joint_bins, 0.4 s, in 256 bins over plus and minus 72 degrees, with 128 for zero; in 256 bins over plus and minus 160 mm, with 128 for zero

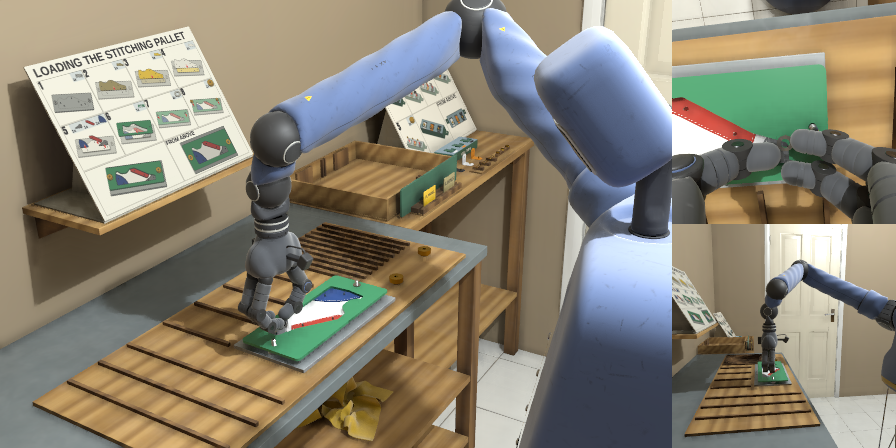R joints 123 33 -122 113 -68 21 87, 707 -161 62, -1 0 -100, 18 98 -1, 4, tips 0 -15 159, 15 15 161, -15 9 159. Torso joints 477. Base. Camera -132 906 826, 51 -77 -39, -84 -54 -3

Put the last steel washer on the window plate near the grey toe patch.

127 123 129 126 129 129 116 0 128 128 128 128 128 128 128 128 128 128 128 128 128
